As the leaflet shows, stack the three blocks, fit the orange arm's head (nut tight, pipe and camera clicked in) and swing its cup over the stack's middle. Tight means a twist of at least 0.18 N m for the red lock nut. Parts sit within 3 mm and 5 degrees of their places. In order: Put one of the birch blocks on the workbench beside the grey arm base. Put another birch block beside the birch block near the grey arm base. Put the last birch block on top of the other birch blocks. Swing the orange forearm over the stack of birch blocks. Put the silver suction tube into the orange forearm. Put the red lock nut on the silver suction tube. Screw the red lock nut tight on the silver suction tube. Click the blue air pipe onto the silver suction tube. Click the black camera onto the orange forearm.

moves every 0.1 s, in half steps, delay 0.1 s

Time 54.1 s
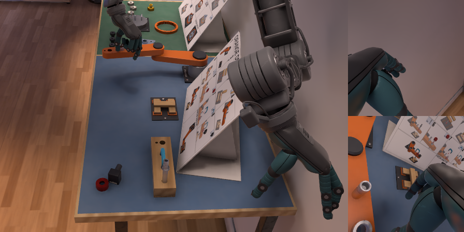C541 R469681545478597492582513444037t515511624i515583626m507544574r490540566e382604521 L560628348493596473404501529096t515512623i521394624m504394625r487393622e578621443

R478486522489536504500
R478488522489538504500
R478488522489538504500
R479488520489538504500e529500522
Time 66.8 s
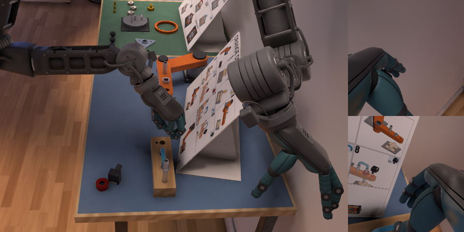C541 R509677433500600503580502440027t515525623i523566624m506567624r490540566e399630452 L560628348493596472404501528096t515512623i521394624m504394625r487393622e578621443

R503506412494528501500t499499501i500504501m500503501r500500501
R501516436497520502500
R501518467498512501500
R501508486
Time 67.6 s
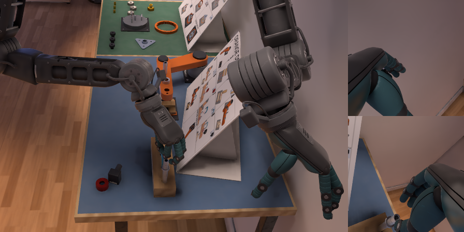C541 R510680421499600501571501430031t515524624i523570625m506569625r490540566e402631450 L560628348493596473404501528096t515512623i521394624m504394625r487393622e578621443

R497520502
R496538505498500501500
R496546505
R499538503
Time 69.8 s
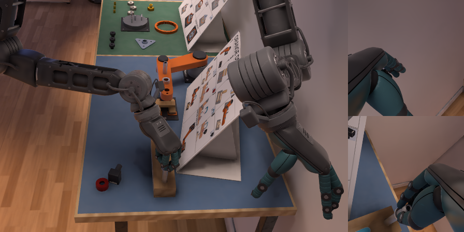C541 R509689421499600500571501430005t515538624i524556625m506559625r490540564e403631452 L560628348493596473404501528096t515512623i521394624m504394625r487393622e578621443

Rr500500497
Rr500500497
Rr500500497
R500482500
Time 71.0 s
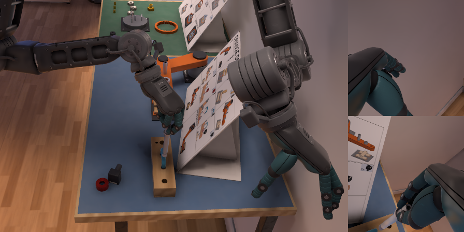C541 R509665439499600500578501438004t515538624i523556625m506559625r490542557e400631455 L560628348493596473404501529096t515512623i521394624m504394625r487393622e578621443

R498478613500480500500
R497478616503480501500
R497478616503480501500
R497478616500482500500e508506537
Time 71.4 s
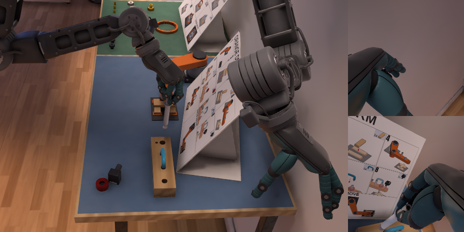C541 R508661462499600500586501449004t515538624i523556625m506559625r489543556e400633463 L560628348493596473404501528096t515512623i521394624m504394625r487393622e578621443

R496478614500480500500e512506535
R496478614500480500500e514508538
R496480614500480500500e517508544
R497482609500482500500e518506543
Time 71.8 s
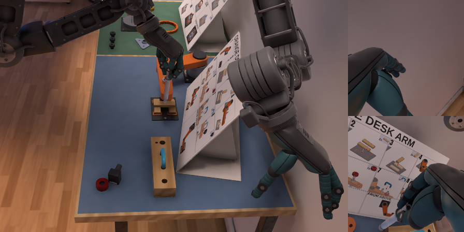C541 R508656489499600500593501463004t515538624i523556625m506559625r489543556e403634471 L560628348493596473404501528096t515512623i521394624m504394625r487393622e578621443

R498488571
R499494529
R499500503
R502500499503498501500
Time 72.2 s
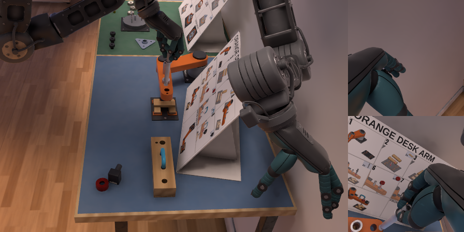C541 R507654498499600499594501467004t515538624i523556625m506559625r489543556e405635475 L560628348493596473404501528096t515512623i521394624m504394625r487393622e578621443

hold
R500500500500500500500
hold
hold
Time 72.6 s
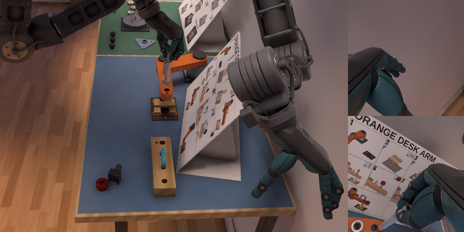C541 R508654498499600500595501468004t515538624i523556625m506559625r489543556e405635475 L560628348493596472404501528096t515512623i521394624m504394625r487393622e578621443

hold
R499502517500496500500
R497504537500494500500
R496504551500492500500
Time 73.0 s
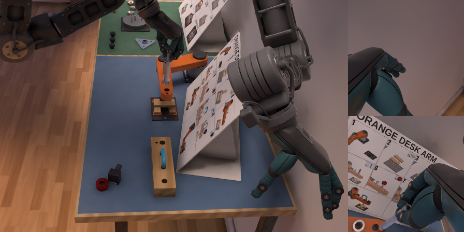C541 R507655502499600500595501470004t515538624i523556625m506559625r489543556e405635476 L560628348493596472404501528096t515512623i521394624m504394625r487393622e578621443

R496504551500492500500
R496504544500492500500t500515494
R498502536500494500500
R501500521e505502501
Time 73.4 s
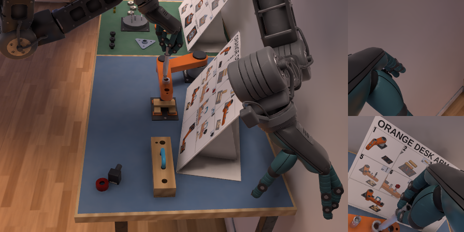C541 R506655511499600500597501475004t515538624i523556625m506559625r489543556e405634480 L560628348493596473404501528096t515512623i521394624m504394625r487393622e578621443

R500500507
hold
hold
hold
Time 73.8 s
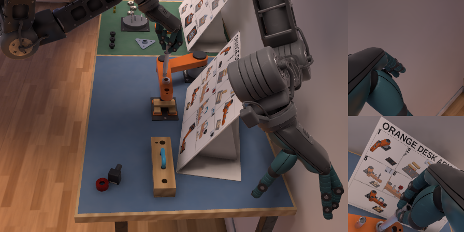C541 R506655512499600500597501475004t515538624i523556625m506559625r489543556e406635479 L560628348493596472404501528096t515512623i521394624m504394625r487393622e578621443

R499502498500500496500
R498506497499498491500
R498510497
R499510498501500497500
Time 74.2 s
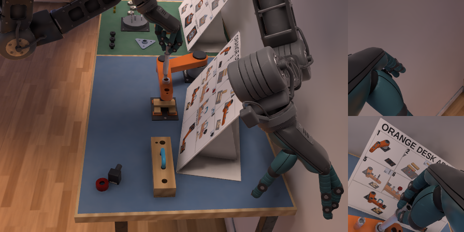C541 R506656511503600500597497476004t515538624i523556625m506559625r489543556e403634477 L560628348493596472404501528096t515512623i521394624m504394625r487393622e578621443

R500510500
R500508500
R500506500
R500504500
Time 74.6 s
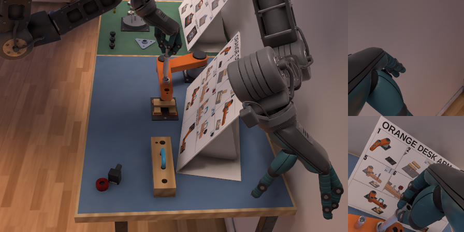C541 R506658511503600500597497475004t515538624i523556625m506559625r489543556e403634477 L560628348493596472404501528096t515512623i521394624m504394625r487393622e578621443

R500506500
R500506500
R500508500
R500510500
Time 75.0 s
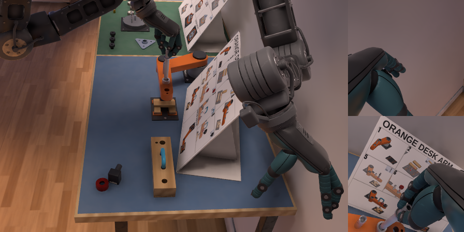C541 R506659511503600500597497475004t515538624i523556625m506559625r489543556e402634477 L560628348493596472404501528096t515512623i521394624m504394625r487393622e578621443

R500512500
R500510500
hold
hold
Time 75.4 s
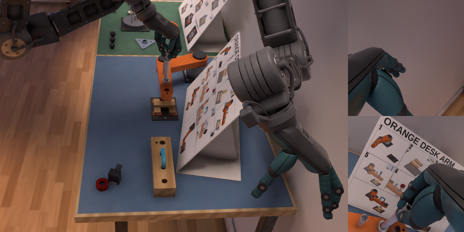C541 R506661511503600500597497475004t515538624i523556625m506559625r489543556e402634477 L560628348493596473404501528096t515512623i521394624m504394625r487393622e578621443

hold
R500518500
R500538500
R498548501
R498548501e496500486
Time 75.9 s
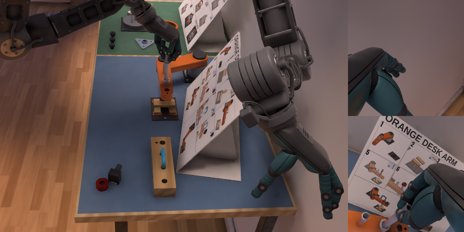C541 R506667511503600500597497475004t515538624i523556625m506559625r489543556e401633476 L560628348493596472404501528096t515512623i521394624m504394625r487393622e578621443

R500548500
R500548500
R498544501
R498538501
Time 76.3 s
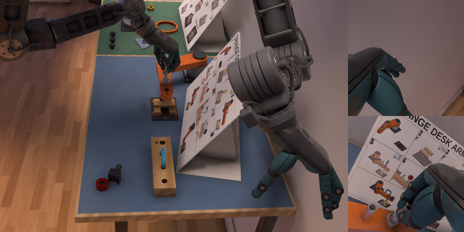C541 R506676511503600500597497475004t515538624i523556625m506559625r489543556e401633474 L561628348493596472404501528096t515512623i521394624m504394625r487393622e578621443

R500522500
R500508500i499493498m499491496
hold
hold
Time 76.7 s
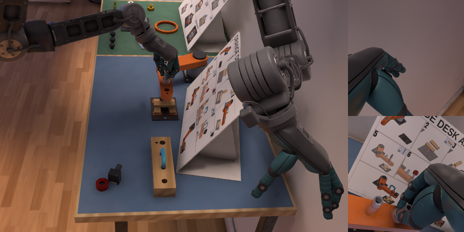C541 R506680511503600500597497475004t515538624i524555625m506559625r489543556e401633474 L560628348493596472404501528096t515512623i521394624m504394625r487393622e578621443

Rt500507498i499497499m500495498
Rt500499500i500501500m501500500
Rt500498500i500503500m501502500
Rt500496500i500505500m500504500
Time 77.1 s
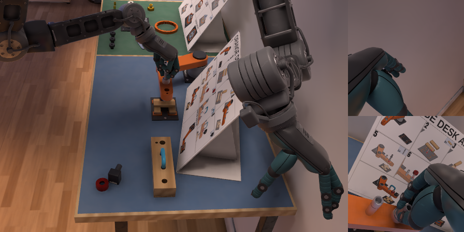C541 R506680511503600500597497475006t515537624i524556626m506560625r489543556e401633474 L560628348493596472404501528096t515512623i521394624m504394625r487393622e578621443

Rt500489500i500512500m500510500r500499502
Rt500479500i499522499m500522500r501498506
Ri500517500m500515500r501497507
Rm500507500r500499506
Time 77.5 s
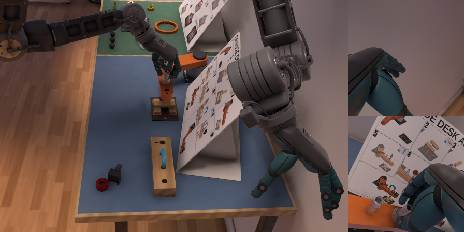C541 R506680511503600500597497475039t515521624i524574625m506577625r490541560e401633474 L560628348493596473404501528096t515512623i521394624m504394625r487393622e578621443

Rr500500504
hold
Rr500500502
hold
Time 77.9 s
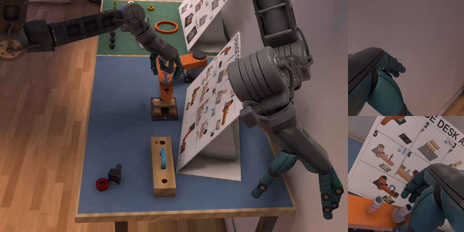C541 R506680511503600500597497475050t515514624i524579625m506579625r490541565e401633474 L560628348493596473404501528096t515512623i521394624m504394625r487393622e578621443

R496484493500502500500
R490456480500508500500
R481454456500516500500e476492491
R468486426500528500500e461484481
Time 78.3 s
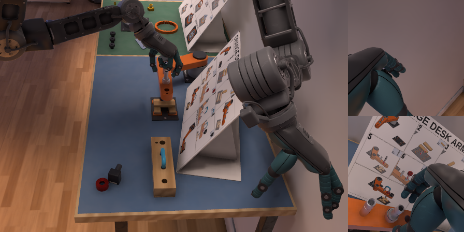C541 R503673505503600500595497468050t515514624i524579625m506579625r490540566e398632474 L560628348493596473404501528096t515512623i521394624m504394625r487393622e578621443

R458518402501538502500e449478477
R452528396501540502500e447474481
R455528397501540502500e452474482
R455528397498540501500e457474483
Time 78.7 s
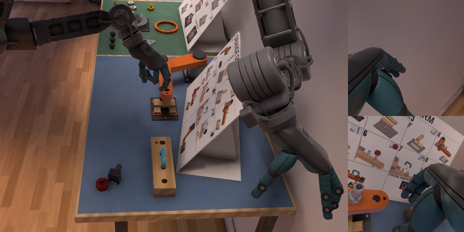C541 R495678487502600500584498446050t515514624i524579625m506579625r490540566e387627469 L560628348493596473404501528096t515512623i521394624m504394625r487393622e578621443

R455530397499540503500e462476483
R453530398501540502500e466478483
R455528397501540502500e472480484
R455528397498540501500e475480485
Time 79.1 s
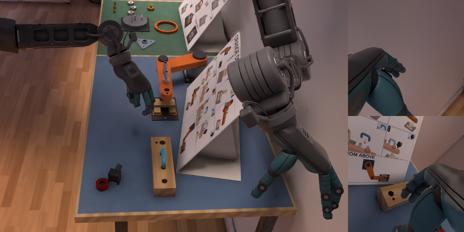C541 R485684466501600500565500424050t515514624i524579625m506579625r490540566e380623466 L560628348493596473404501528096t515512623i521394624m504394625r487393622e578621443

R455528397498540501500e480482486
R456528398501540502500e485486486
R453530398501540502500e488490484
R455528397501540502500e492492484
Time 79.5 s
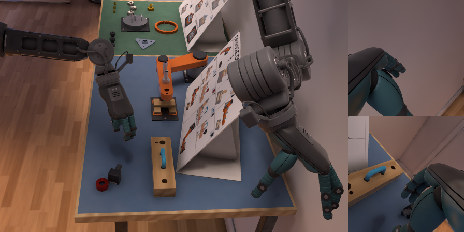C541 R476689445500600500541500409050t515514624i524579625m506579625r490540566e377620463 L560628348493596472404501528096t515512623i521394624m504394625r487393622e578621443

R454530399499538503500e497494483
R457530400499538503500e502498485
R463534415501532502500e506504487
R474536441500524500500e509506492
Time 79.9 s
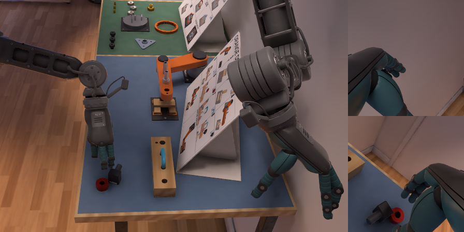C541 R466696425499600501516501401050t515514624i524579625m506579625r490540566e377619459 L560628348493596472404501528096t515512623i521394624m504394625r487393622e578621443

R485530467500514500500
R495516487
hold
R500500500
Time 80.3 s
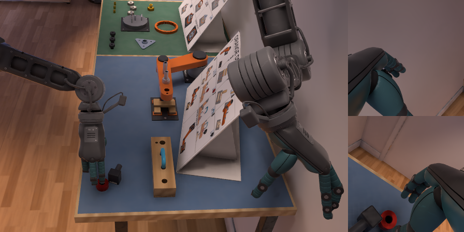C541 R464700421499600501510501401050t515514624i524579625m506579625r490540566e378620459 L560628348493596473404501528096t515512623i521394624m504394625r487393622e578621443

hold
R501510502
R502528503
R505542504
R505548504
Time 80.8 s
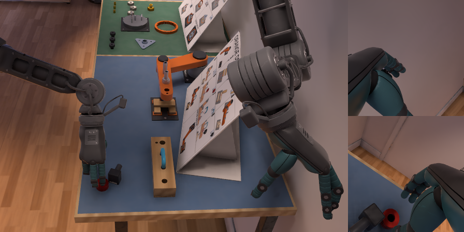C541 R465704421499600501510501401050t515514624i524579625m506579625r490540566e380621459 L560628348493596473404501528096t515512623i521394624m504394625r487393622e578621443

R502546503498500501500
R501542502
R500530500
hold
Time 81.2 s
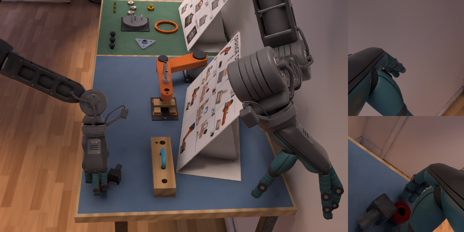C541 R465713422498600500510500401050t515514624i524579625m506579625r490540566e383624461 L560628348493596473404501528096t515512623i521394624m504394625r487393622e578621443

hold
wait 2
R503500498t500505500i500495500m500495500
R506500499
Rt500505500i500495500m500495500
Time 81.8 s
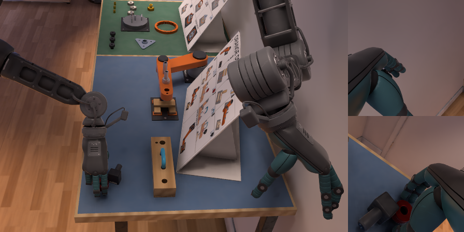C541 R465713422498600500510500401045t515517624i524576626m506576625r490540566e384624461 L560628348493596472404501528096t515512623i521394624m504394625r487393622e578621443

Rt500504500i500494500m500495500
Rt500503500i500494500m500495500
Rt500503500i500494500m500495500
Rt500503500i500494500m500495500
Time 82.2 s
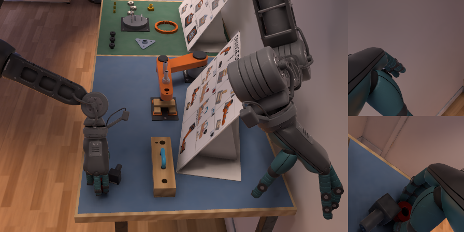C541 R466713422498600500510500400032t515521624i524568626m506569625r490540566e384624461 L560628348493596472404501528096t515512623i521394624m504394625r487393622e578621443

Rt500504500i500494500m500495500
Rt500503499i499498499m500499499
Rt501510498i499496498m500497498r500500498
Rt502517496i499494497m500494497r500500497
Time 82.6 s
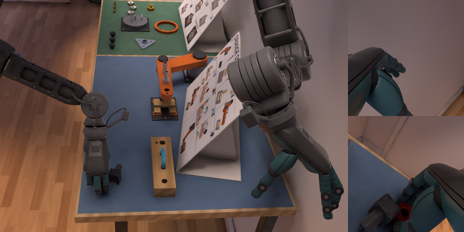C541 R466713422498600500510500400030t515522624i524566625m506568625r490540566e384624461 L560628348493596473404501528096t515512623i521394624m504394625r487393622e578621443

Rt502517496i499492498m500493498r500500497
Rt501517496i499491498m500492498r500500497
Rr500500497
R500494500i498491498r500500497
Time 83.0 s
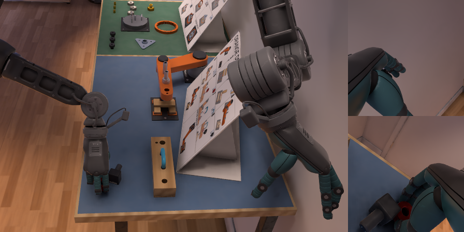C541 R466713422498600500510500401028t515524624i524566625m506567625r490541561e384624461 L560628348493596473404501528096t515512623i521394624m504394625r487393622e578621443

R500466500r500501497e488490491
R501438502e477484488
R506432515500488500500r500501497
R516446535500474500500
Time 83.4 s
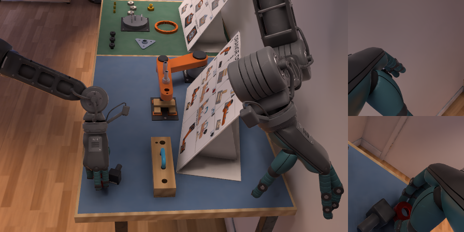C541 R466703422498600500513500401028t515523624i524566626m506567625r490542558e380622459 L560628348493596472404501528096t515512623i521394624m504394625r487393622e578621443

R522462548500464500500
R523474549500462500500r500501499
R523478549502460499500
R523480549503460501500
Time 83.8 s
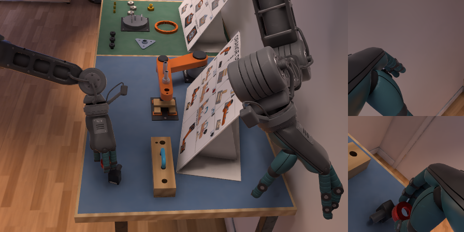C541 R471697432498600500538500407028t515523624i524566626m506567625r490543556e376619459 L560628348493596473404501528096t515512623i521394624m504394625r487393622e578621443

R524480551502460499500
R524482551500460500500e492490486
R522482552500460500500e495490484
R523480549500460500500
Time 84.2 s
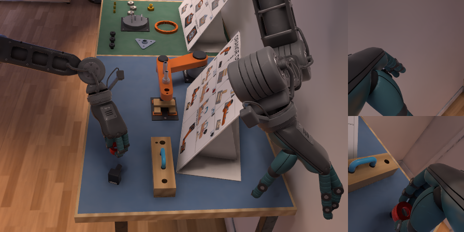C541 R475694441498600500560501420028t515523624i524566626m506567625r490543556e375617456 L560628348493596473404501528096t515512623i521394624m504394625r487393622e578621443

R524480551502460499500
R524480551502460499500
R523480549500460500500
R523480549500460500500
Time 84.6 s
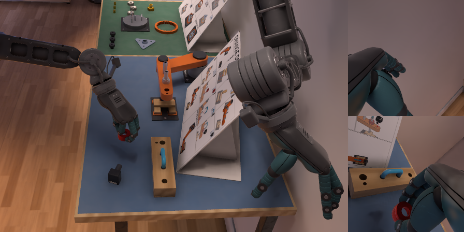C541 R480690452498600500580501440028t515523624i524566626m506567625r490543556e375616454 L560628348493596473404501528096t515512623i521394624m504394625r487393622e578621443

R524482551502460499500
R524482551502460499500
R524480551500462500500e519504470
R524480551500462500500
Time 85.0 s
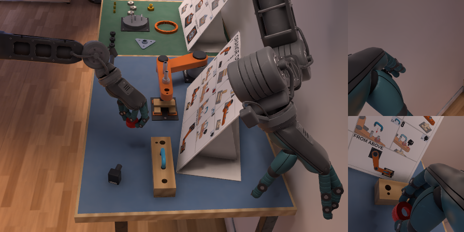C541 R485686462499600500593501465028t515523624i524566626m506567625r490543556e377616449 L560628348493596473404501528096t515512623i521394624m504394625r487393622e578621443

R523480549500460500500
R521480550503460501500
R521480550503460501500
R524482551502460499500
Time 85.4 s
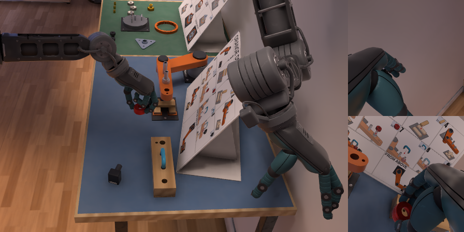C541 R490682472498600500600502491028t515523624i524566626m506567625r490543556e383618443 L560628348493596473404501528096t515512623i521394624m504394625r487393622e578620443

R524482551500460500500
R524480551500460500500
R523480549500460500500
R523480549501460502500
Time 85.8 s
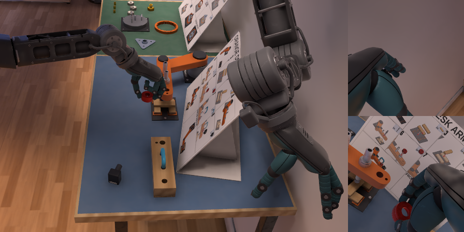C541 R495678483499600500598501520028t515523624i524566626m506567625r490543556e393621436 L560628348493596473404501528096t515512623i521394624m504394625r487393622e578620443

R521480550503462501500e568508462
R522480552502462499500
R523482549500460500500
R524480551500460500500
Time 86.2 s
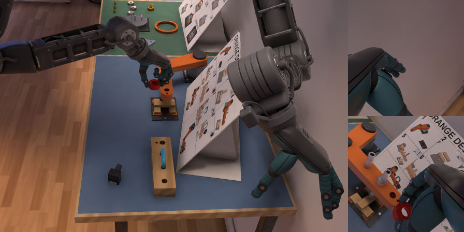C541 R500673494499600500587501549028t515523624i524566626m506567625r490543556e407622429 L560628348493596473404501528096t515512623i521394624m504394625r487393622e578621443

R524480551500460500500
R523482549501462502500e575508493
R523486549503462501500e563514511
R522490548502464499500e552518525
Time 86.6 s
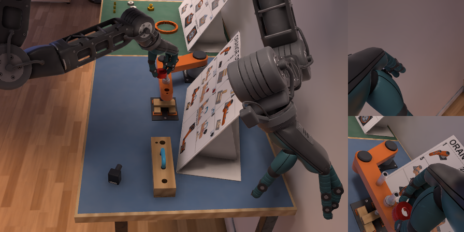C541 R504670503498600500572501569028t515523624i524566626m506567625r490543556e422624428 L560628348493596472404501528096t515512623i521394624m504394625r487393622e578621443

R516500539502470499500e540516525
R512508528500478500500e527514521
R505510513
R503504505
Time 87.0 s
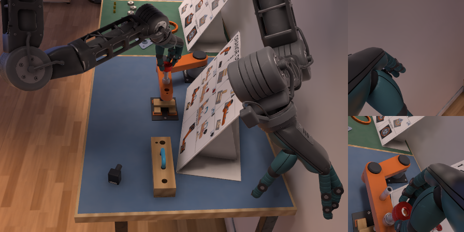C541 R508671511499600500557500582028t515523624i524566626m506567625r490543556e428627432 L561628348493596473404501528096t515512623i521394624m504394625r487393622e578621443

hold
hold
hold
R497502499500498500500e494504506
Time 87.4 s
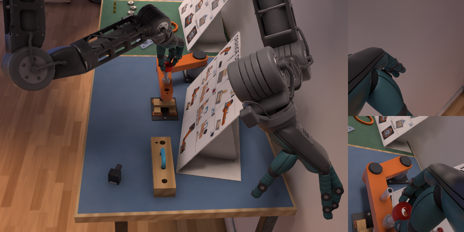C541 R508671511499600500557500582028t515523624i524566626m506567625r490543556e428627432 L560628348493596472404501528096t515512623i521394624m504394625r487393622e578621443

R497506499e489508513
R497508499e485510518
R500510500e487508517
R500512500e491506512
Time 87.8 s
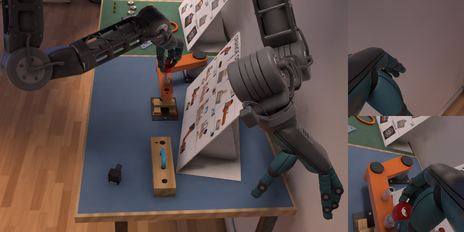C541 R507673511499600500557500582028t515523624i524566626m506567625r490543556e426628435 L560628348493596472404501529096t515512623i521394624m504394625r487393622e578621443

R500512500e495502508
R499512498
R500512500
R500510500e495506508
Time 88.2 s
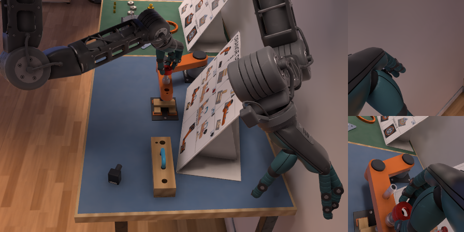C541 R507675510499600500557501582028t515523624i524566626m506567625r490543556e425629436 L560628348493596472404501528096t515512623i521394624m504394625r487393622e578620443

R501506502e490508515
R500506500e488508519
R500506500e488506519
R499506498e492506514
